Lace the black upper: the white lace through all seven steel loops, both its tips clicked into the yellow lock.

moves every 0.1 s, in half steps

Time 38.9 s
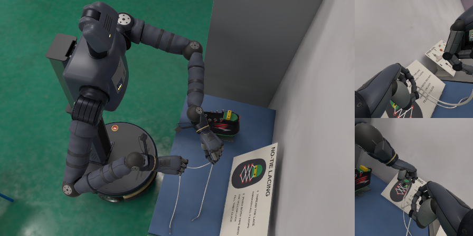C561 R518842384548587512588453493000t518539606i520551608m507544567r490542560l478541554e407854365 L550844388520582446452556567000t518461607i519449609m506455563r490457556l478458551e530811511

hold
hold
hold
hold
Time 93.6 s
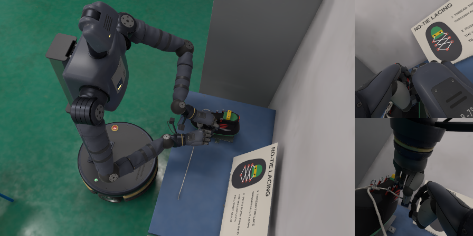C561 R557883439582553519556418490000t518538606i519551608m507545563r490543556l478542551e439868385 L556882445537592484408538509004t517467606i518438608m506456574r490460566l478461560e522836535

L500500500
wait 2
L500502500
L499504502t500497500i501505499
Lt500496500i501506499e503496499
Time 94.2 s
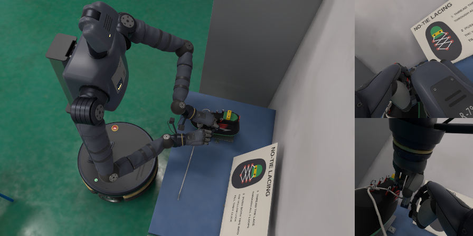C561 R557883439582553519556418490000t518538606i519551608m507545563r490543556l478542551e439869385 L556883445537592484408538509003t517466606i518439608m506456574r490460566l478461560e522837535

hold
Li500505500
L500500500i500504500
Lt500498500i501505500
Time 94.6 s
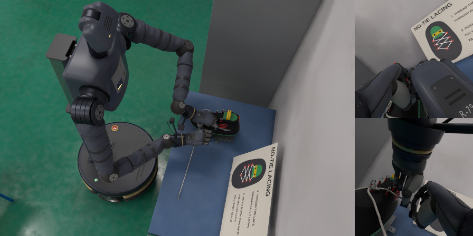C561 R557883439582553519556418490000t518538606i519551608m507545563r490543556l478542551e439869385 L556883445537592484408539509000t517463607i519446608m506456574r490460566l478461560e522836535

Lt500502499i500501499
Lt500499498i500502498m500500498r500500499l500499499
Lt500498498i500502498m500500497r500500497l501500497
Lt501496498i501503498m500500497
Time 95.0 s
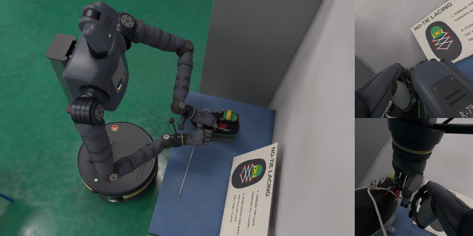C561 R557883439582553519556418490000t518538606i519551608m507545563r490543556l478542551e439869385 L556883445537592484408539509000t517463606i519447607m507456574r490460565l478461559e522836535

L500500500i501504498m500500497r500500497l501499497
Lt500498499i500503499m500500497r500500497l501500497
Lt500499500i500502499m500500497
Rt501506497i502493496 Lm500500497r500499498l500499498
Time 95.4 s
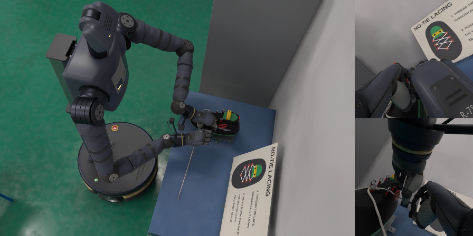C561 R557883439582553519556418490000t518538606i519551608m507545563r490543556l478542551e439869385 L556883445537592484408538509000t518463606i519447607m507456569r490460561l479461555e522836535

Rt500502499i500498499
Rt500499500i499501500 Lt500498499
R499500502t499498500i496502500 Lt500497499i500502499
Rt500496500i499504500
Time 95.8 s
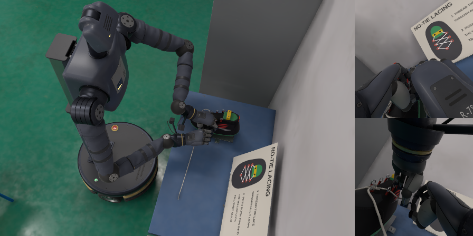C561 R557883439582553519556418490000t518537606i520551608m507545563r490543556l478542551e439869385 L556883445537592484408538509000t517463606i519447607m507456567r490459560l479459554e522836535

Rt500495500i499505500
Ri499508499m500499505r500498503l500498504 Ll500500501
Rt500499500m500500506r500499503l500499503
Rm500500506r500498507l501498506
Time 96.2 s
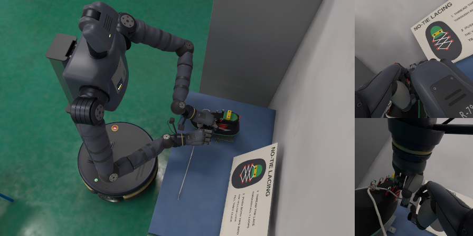C561 R557883439582553519556418490004t517533606i518560608m507544567r490542558l478540554e439869385 L556883445537592484408538509000t517463606i519447608m507456567r490459560l479459555e522836535

Rm500500506r500500504l501500503
Rm500499505r500500504l500500503
R500500493r500500502l500500502
R498500485r500500502
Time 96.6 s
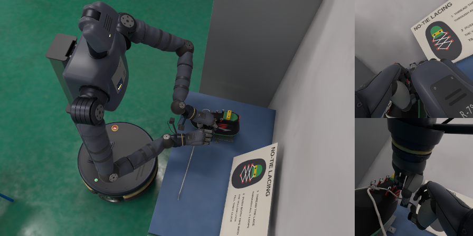C561 R557883439582553519556418490004t517533606i518561608m507543573r490541563l478540557e439868385 L556883445537592484408538509000t517463606i519447608m507456567r490459560l478459555e522836535

R493494470500504500500 L499496497498504499500
R487486456500510500500r500499501l500500501 L500490493496508500500
R474472443501516498500r500499501 L501480487490514501500
R461458438503522499500e460490470 L502472482487520501500
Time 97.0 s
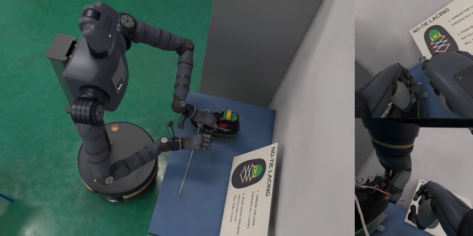C561 R554879430584553514555417486004t517533606i518561608m507543574r490541565l478540559e434867381 L557881443536591479409539513000t517463606i519447608m507456567r490459560l478459555e523835537

R460454439502526501500r500500501e461488473 L500464481483522501500
R465458447500524500500r500500501e467490481 L500456488481520500500
R477472466500516500500 L499448502479512496500
R489486484500508500500 L499442513475504494500
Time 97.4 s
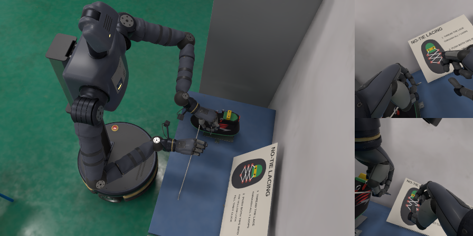C561 R546871419585553501552418477004t517533606i518561608m507543574r490541566l478540559e427865376 L557873440532588464411541520000t517463606i519447608m507456567r490459560l478459555e523831544

R497494493 L498438522472500492500e492492547
L498436525473498490500
L497436527473498490500
L497436527472496492500i501503498
